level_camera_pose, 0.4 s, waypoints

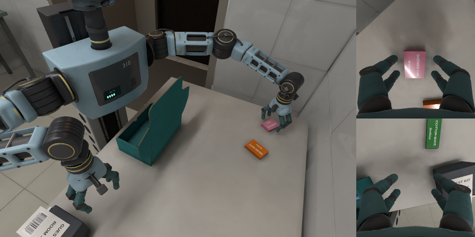R -197 542 232, 8 99 -7, -67 0 -74, 69, tips 18 -43 131, 19 43 131, -19 43 131, -19 -42 131. L 461 648 623, 9 99 5, 48 0 -88, 69, tips 19 42 131, 19 -43 131, -19 -42 131, -19 43 131. Base. Camera 684, 3 72 69, 100 -4 0
R451636308508599493433500426069t500500500i500500500m500500500r500500500 L615662406509599505548500412069t500500500i500500500m500500500r500500500 B500500500

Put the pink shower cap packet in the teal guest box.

L615666406510599505548500412069t500501499
